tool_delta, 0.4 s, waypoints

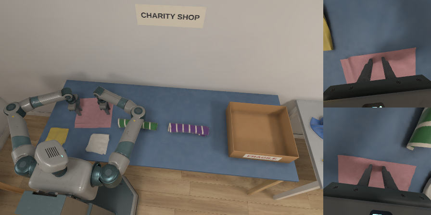R -465 1411 854, 0 100 0, 3 0 -100, 37. L -699 1412 847, 0 100 0, -3 0 100, 34. Base. Camera 2245, -1 85 53, 100 2 0

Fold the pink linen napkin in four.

R500500504500500500487 L499500503500500500490 B500500500
